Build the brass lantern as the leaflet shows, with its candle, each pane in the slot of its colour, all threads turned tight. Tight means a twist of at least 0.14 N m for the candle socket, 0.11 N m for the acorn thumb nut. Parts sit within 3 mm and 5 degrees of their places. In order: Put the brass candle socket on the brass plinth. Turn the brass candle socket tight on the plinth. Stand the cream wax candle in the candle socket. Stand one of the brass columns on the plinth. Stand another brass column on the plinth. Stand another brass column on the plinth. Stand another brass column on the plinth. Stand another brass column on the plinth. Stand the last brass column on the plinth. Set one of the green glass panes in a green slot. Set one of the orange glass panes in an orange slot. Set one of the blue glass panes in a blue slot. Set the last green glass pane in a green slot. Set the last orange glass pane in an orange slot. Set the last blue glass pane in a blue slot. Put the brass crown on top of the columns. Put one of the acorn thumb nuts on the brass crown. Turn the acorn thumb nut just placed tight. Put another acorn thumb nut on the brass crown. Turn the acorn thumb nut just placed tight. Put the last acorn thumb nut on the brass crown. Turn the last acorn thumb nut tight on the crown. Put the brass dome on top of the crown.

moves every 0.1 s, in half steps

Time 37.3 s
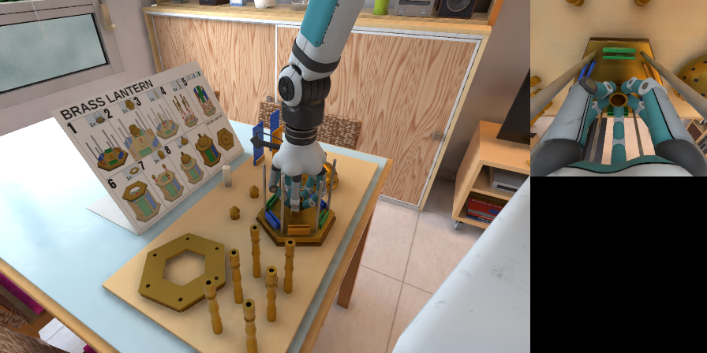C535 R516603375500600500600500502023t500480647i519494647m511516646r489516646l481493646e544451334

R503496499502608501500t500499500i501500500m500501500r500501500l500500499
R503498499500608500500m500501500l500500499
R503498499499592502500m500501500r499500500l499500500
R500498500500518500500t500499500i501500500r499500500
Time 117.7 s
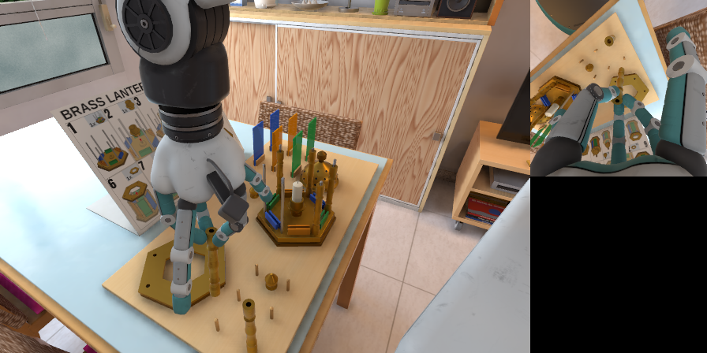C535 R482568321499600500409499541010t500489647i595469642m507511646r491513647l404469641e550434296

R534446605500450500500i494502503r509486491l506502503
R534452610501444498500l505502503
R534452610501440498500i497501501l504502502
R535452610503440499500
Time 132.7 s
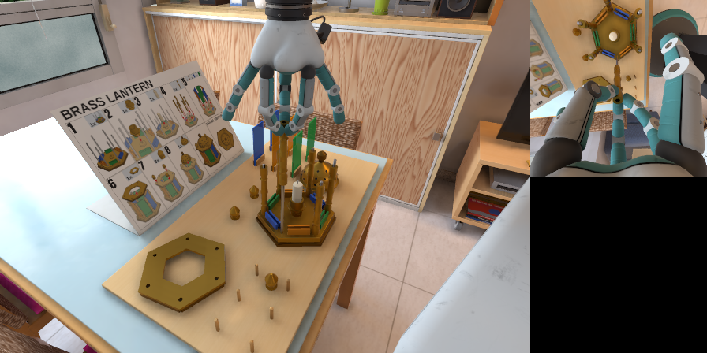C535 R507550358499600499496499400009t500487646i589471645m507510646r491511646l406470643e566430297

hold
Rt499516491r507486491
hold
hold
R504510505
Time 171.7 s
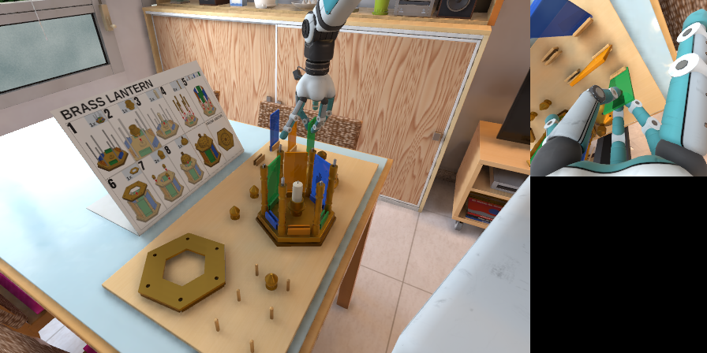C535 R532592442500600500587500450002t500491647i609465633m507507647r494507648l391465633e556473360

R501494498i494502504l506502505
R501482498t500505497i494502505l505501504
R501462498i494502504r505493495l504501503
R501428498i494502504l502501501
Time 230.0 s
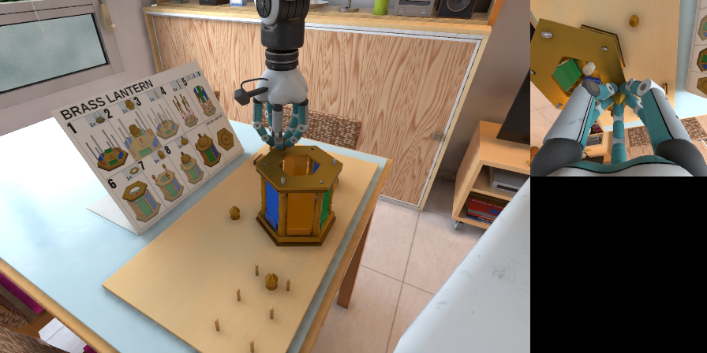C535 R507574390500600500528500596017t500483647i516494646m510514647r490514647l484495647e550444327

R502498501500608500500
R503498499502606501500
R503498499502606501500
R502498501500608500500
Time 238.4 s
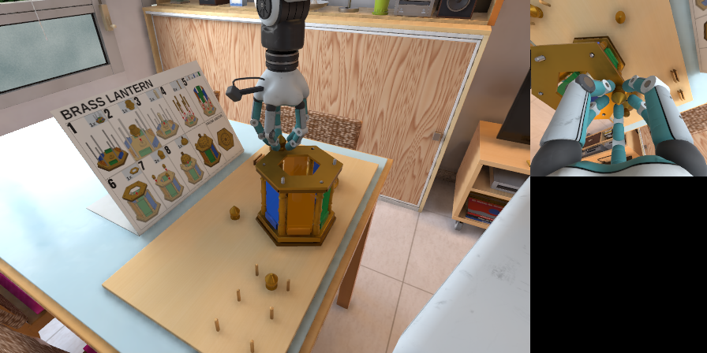C535 R508574390500600500545500589030t500477646i522493646m514518647r486519647l478492647e550444327

R503498499500392500500
R503498499500392500500
R502498501500394500500
R502498501500394500500
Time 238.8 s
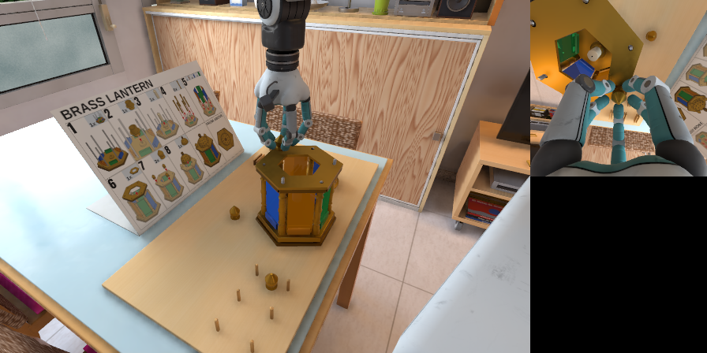C535 R508574390500600501468499595030t500477646i522493646m514518647r486519647l478492647e550444327

R503498499498394499500
R503498499498392499500
R501498498500392500500
R501498498500394500500
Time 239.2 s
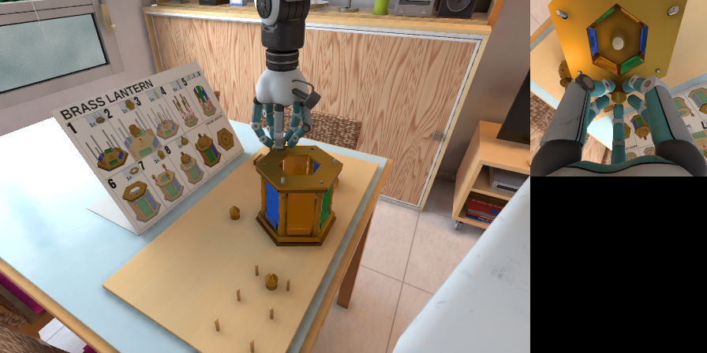C535 R508574390500600500410500543030t500477646i522493646m514518647r486519647l478492647e550444327

R503498499500394500500
R503500499500392500500
R503500499500392500500
R503498499500394500500
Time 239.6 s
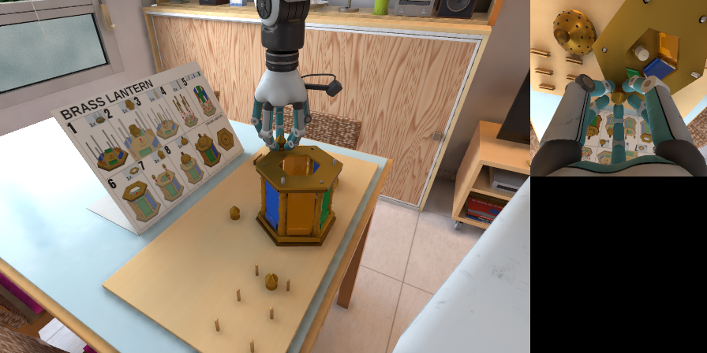C535 R508574390500600500406500466030t500477646i522493646m514518647r486519647l478492647e550444327

R503498499500394500500
R503498499500394500500
R501498498500392500500
R501498498500392500500
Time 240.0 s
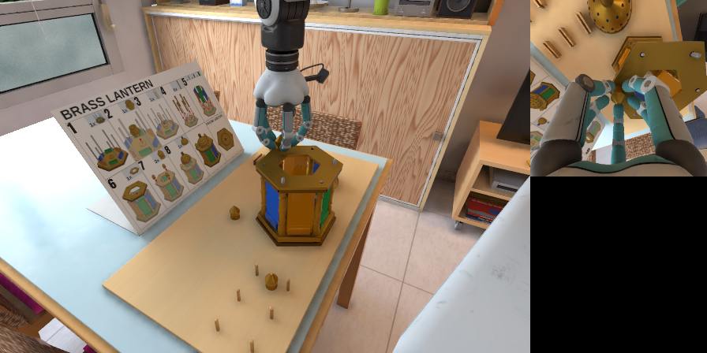C535 R508574390501600500468500405030t500477646i522493646m514518647r486519647l478492647e550444327

R502498501500394500500t500502501i497501500m497497500r502497500l504502500
R502498501499394502500t500504501i496501500m496496500r503496500l505502500
R503498499499412502500t500504500i495501500m496495500r503496500l505502500
R503498499500454500500t500506500i495501500m496495500r503496500l506502500
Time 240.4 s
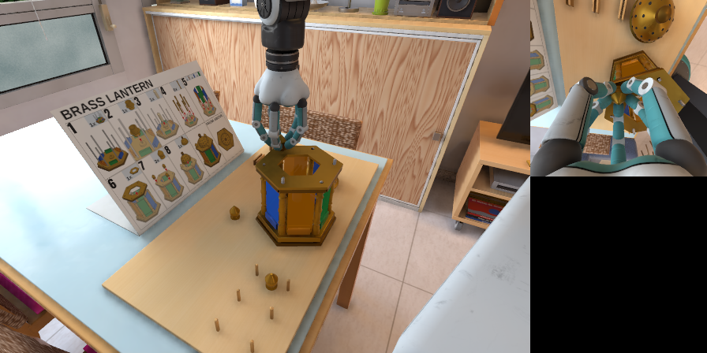C535 R508574390500600500535500406021t500481647i518494647m511515648r489515647l482494647e550444327

Rt500506500i495501500m499499499r503496500l506502500
Rt500501499i499500499m498497498r501498499l503501498
Rt500504497i493502496m495491495r505494496l508503495
R503500499502520501500t500508495i488504493m491486492r508489492l513504492
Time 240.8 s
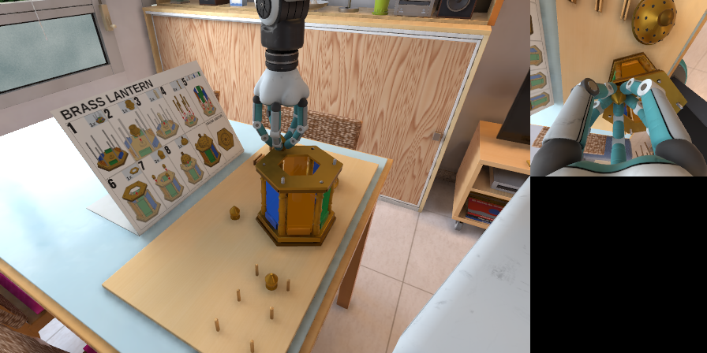C535 R507574390500600500535500406019t500482647i517494646m510514647r490514647l483495647e550444327

R503498499502562501500t500509495i487504493m491487492r508489492l514505492
R503498499500594500500t500509495
R503498499500606500500t500510494i486505492m490487491r508488492l515505491
R503498499500606500500m490486491l516505491
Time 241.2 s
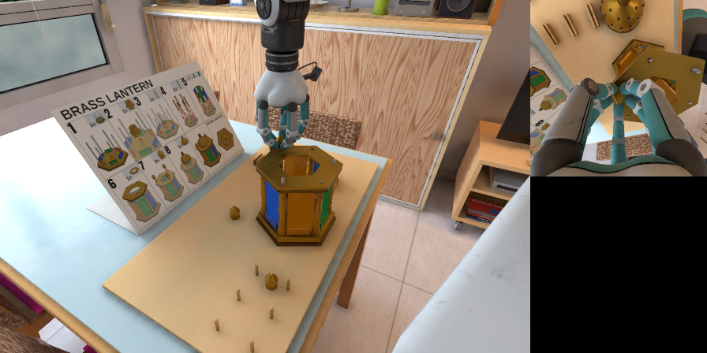C535 R508574390500600500468500405017t500483646i516494646m510513647r490514646l484495647e550444327

R503498499500606500500r509488492
R503496499500608500500
R503496499500608500500
R503498499502606501500
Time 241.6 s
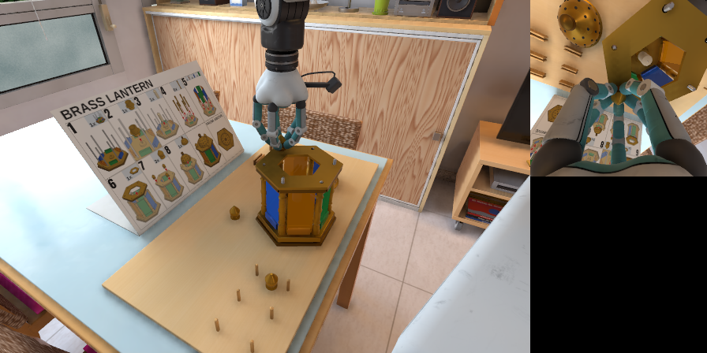C535 R507574390500600500410500456017t500483646i516494646m510513647r490514646l484495647e550444327

R503496499502606501500
R503496499500608500500
R503498499500608500500
R503498499500608500500
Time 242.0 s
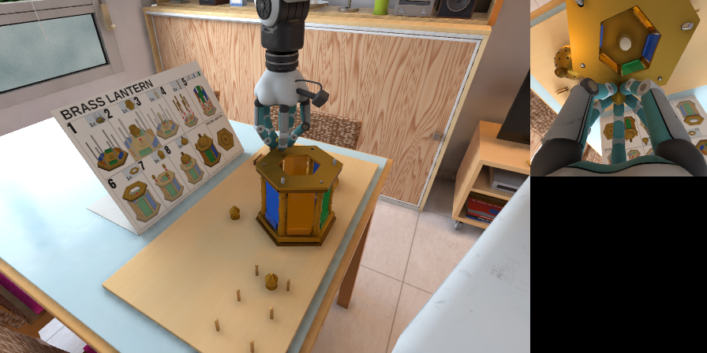C535 R507574390500600500406500534017t500483646i516494646m510513647r490514646l484495647e550444327

R503496499500606500500
R503496499500606500500
R503498499500608500500i486506492m489487491r508488492l516504491
R503498499500608500500
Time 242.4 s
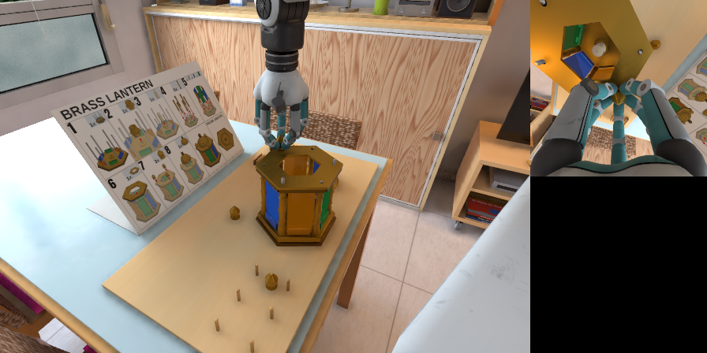C535 R507574390500600500458500591017t500483646i516495646m510513647r490514646l484495647e550444327

R503496499500608500500
R503496499502606501500
R503498499502606501500
R503496499500608500500
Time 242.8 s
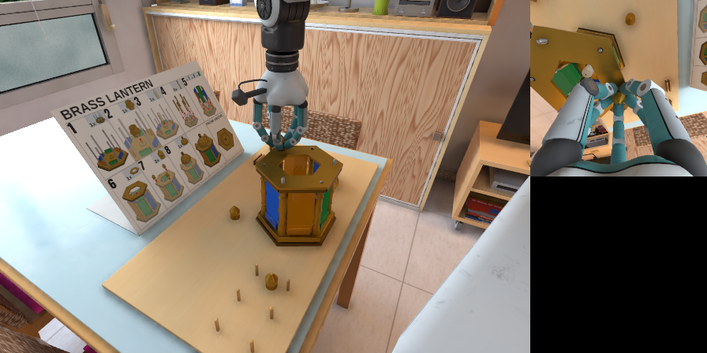C535 R507574390500600500535500594017t500483646i516495646m510513647r490514646l484494647e550444327

R503496499499608502500
R503498499500606500500
R503496499500606500500
R503496499500608500500
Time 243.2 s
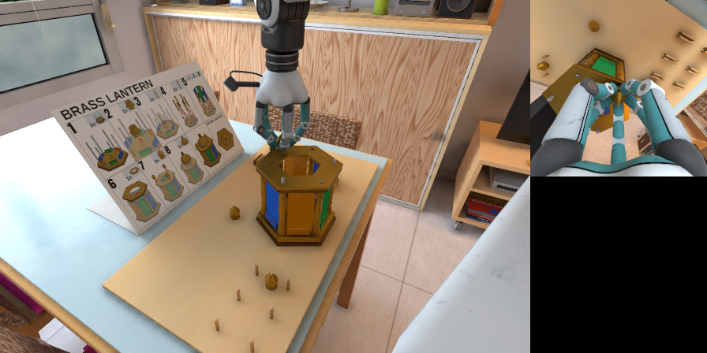C535 R508574390500600500591500540017t500483646i516495646m510513647r490514646l484494647e550444327

R503498499500608500500t500507497i491504495m493491494r505492495l510503494
R503498499500606500500t500502499i498501499m498498499r501498499l503501499
R503496499500606500500t500499500i501500500m500501500r500501500l499500500
R501498498500608500500m500501500
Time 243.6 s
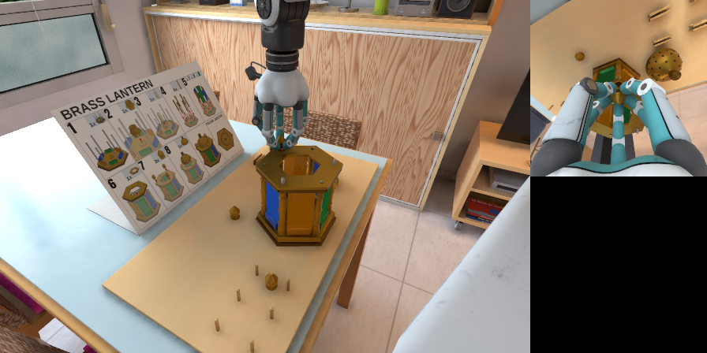C535 R508574390500600500593500463021t500481647i518494647m510515648r489515647l482494647e550444327

R501498498502594501500t500499500i501500500m500501500r500501500
R503498499502520501500m500501499r499500499l500499499
R503498499500440500500t500496499i503499499m502503499r497502499l497498499
R503498499500400500500t500497499l496498499
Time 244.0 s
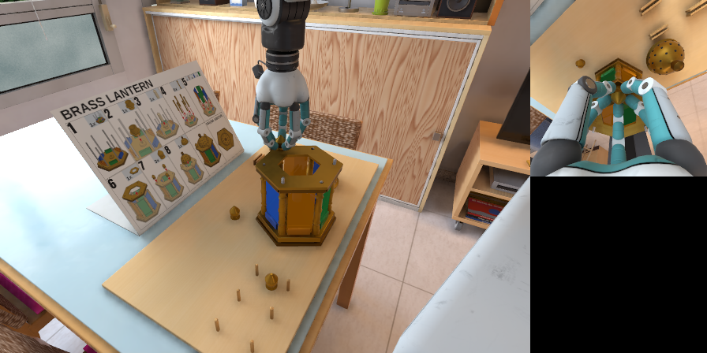C535 R508574390500600500594500465025t500479646i519494646m511517647r488516646l481493646e550444327

R503498499500392500500m502502500r499502500l497499500
R503498499500392500500t500500501i502500501m502502501r499502501
R500498500500392500500t500500501m501501500
R500498500500392500500
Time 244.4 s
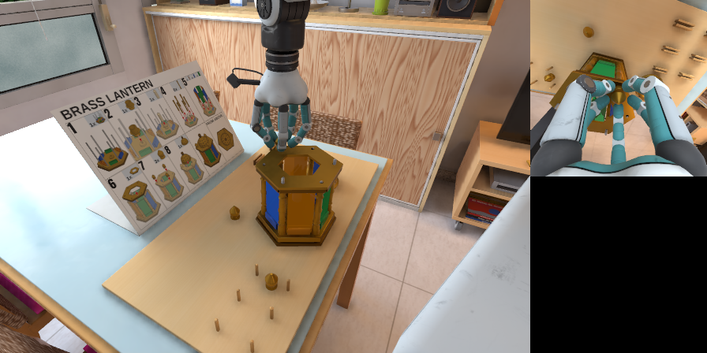C535 R507574390500600500590500543029t500478647i522493647m513518647r486518647l479492646e550444327

R503500499500394500500l500501500
R503500499500394500500
R503498499500394500500
R503498499500392500500
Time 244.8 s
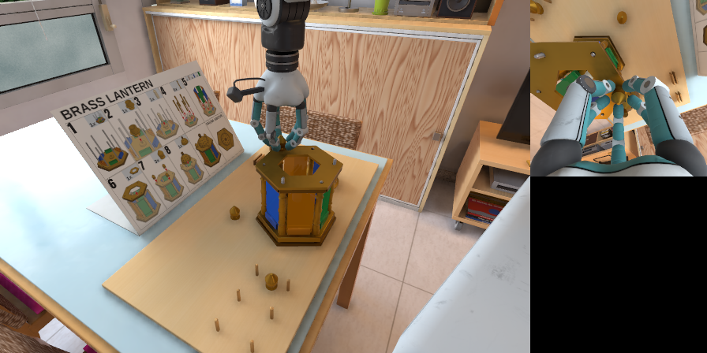C535 R507574390500600500532500595029t500477647i522493647m513519647r486518647l478493646e550444327

R503498499500392500500
R503498499500394500500
R503498499500394500500
R503498499500392500500
